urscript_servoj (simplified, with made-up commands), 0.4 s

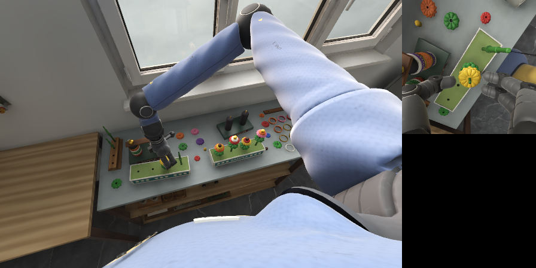R joints 88 13 -115 116 -67 -13 -14, 539 59 893, 0 1 -100, -91 -42 -1, 51, tips 0 -37 161, 15 36 163, -15 37 163. Torso joints 847. Base. Head -15 55. Camera 128 -22 1651, 55 -15 -82, -26 -97 0
servoj([1.5378, 0.2214, -2.0079, 2.0181, -1.1719, -0.2270, -0.2454])
rq_move(169)
set_thumb([0.000, -0.037, 0.161])
set_index([0.015, 0.036, 0.163])
set_middle([-0.015, 0.037, 0.163])
set_torso([0.847])
set_base([0.000, 0.000, 0.0000])
set_head([-0.2625, 0.9596])

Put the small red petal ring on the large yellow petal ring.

servoj([1.6322, 0.2862, -1.9662, 2.1115, -1.2081, -0.1484, -0.2183])
rq_move(168)
set_torso([0.850])
set_head([-0.2601, 0.9588])
